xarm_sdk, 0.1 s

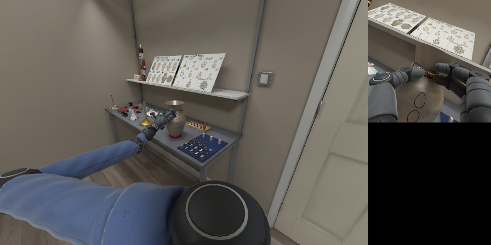R 473 -981 966, -17 -95 27, -89 27 37, 21, tips 0 -23 159, 15 21 160, -15 21 161. Base. Head -72 22. Camera 84 -93 1284, 28 -88 -38, -95 -31 0
arm.set_servo_cartesian([473.0, -981.3, 966.4, 53.8, -62.3, 22.5])
arm.set_gripper_position(117)
arm.move_thumb(0.0, -22.8, 158.7)
arm.move_index(15.2, 20.6, 160.1)
arm.move_middle(-15.2, 20.6, 160.5)
base.move(0.0, 0.0, 0.0)
head.move(-72.2, 22.3)

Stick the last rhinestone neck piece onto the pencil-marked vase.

arm.set_servo_cartesian([474.0, -985.4, 968.5, 53.8, -62.3, 22.5])
arm.set_gripper_position(121)
arm.move_thumb(0.0, -22.4, 158.7)
arm.move_index(15.2, 20.8, 160.3)
arm.move_middle(-15.2, 20.5, 160.6)
head.move(-72.1, 22.4)
